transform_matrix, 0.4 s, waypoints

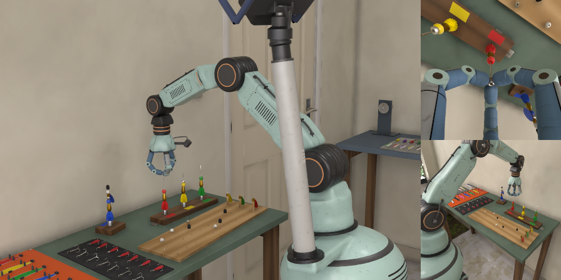R 581 -2 165, -1 0 -100, -5 100 1, 7, tips 0 -11 132, 10 6 132, -10 6 132. Base. Camera -676 1250 679, 62 -75 -22, -77 -63 -2
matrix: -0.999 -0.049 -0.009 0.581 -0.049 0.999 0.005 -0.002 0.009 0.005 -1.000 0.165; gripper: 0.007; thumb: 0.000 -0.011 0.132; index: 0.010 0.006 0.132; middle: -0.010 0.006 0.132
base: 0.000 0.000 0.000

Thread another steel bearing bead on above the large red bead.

matrix: -0.999 -0.047 -0.008 0.581 -0.047 0.999 0.004 -0.002 0.007 0.005 -1.000 0.160; gripper: 0.000; thumb: 0.000 -0.009 0.131; index: 0.006 0.004 0.130; middle: -0.007 0.004 0.130
